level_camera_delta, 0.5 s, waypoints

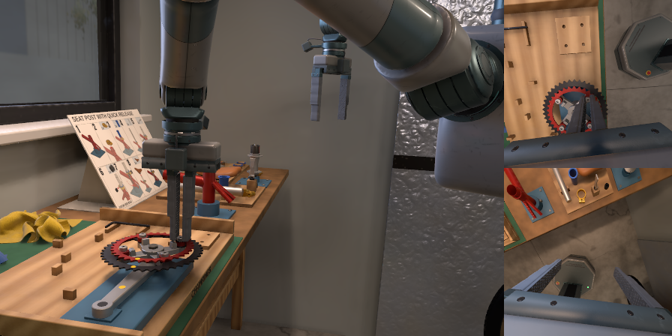R 225 70 1249, 0 100 0, 68 0 73, 128. L -118 261 745, -1 100 0, 99 1 -12, 10. Camera 1158, 1 18 98, 100 -4 0

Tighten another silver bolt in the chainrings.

R500500500500500500500 L500500501500645500490
